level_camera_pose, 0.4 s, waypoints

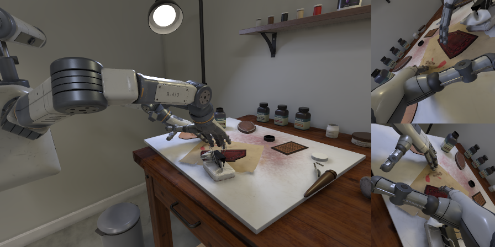R 42 290 573, -7 99 -14, 46 16 87, 96, tips 123 4 33, 25 136 105, 4 151 104, -16 136 106, -39 124 84. L -15 333 762, 14 99 1, -99 14 2, 96, tips 122 -2 32, 24 -130 111, 4 -141 113, -15 -130 111, -39 -125 83. Camera 334, -2 30 96, 100 6 0
R510572393493599486546516587096t500500500i500500500m500500500r500500500l500500500 L496583440514599501401514502096t500500500i500500500m500500500r500500500l500500500

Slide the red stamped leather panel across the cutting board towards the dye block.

R510574393t500497499l501500500 L496583441514599501401514502096t500501499l499500500
